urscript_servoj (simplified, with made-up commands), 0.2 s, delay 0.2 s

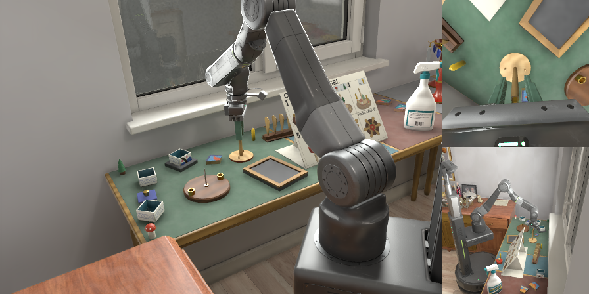R joints 39 49 72 0 59 -50, 466 -415 90, 0 0 -100, -18 98 0, 34. Torso joints 354. Base. Camera 30 753 645, 36 -83 -43, -93 -36 -9
servoj([0.6854, 0.8474, 1.2521, 0.0041, 1.0384, -0.8662])
rq_move(177)
set_torso([0.354])
set_base([0.000, 0.000, 0.0000])

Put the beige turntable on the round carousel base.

servoj([0.6859, 0.8493, 1.2513, 0.0043, 1.0383, -0.8667])
rq_move(255)
